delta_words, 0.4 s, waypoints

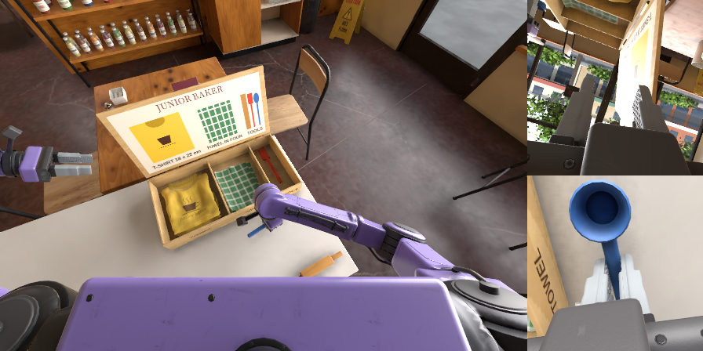R 15 722 217, 0 100 1, 55 1 -83, 13. L -525 510 330, 81 49 31, -44 17 88, 40. Base. Head 0 60. Camera 776, 0 87 50, 100 0 0

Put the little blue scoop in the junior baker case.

R right 16 up 55 away 22 ccw 15 close 4 L right 0 B500500500 E500499
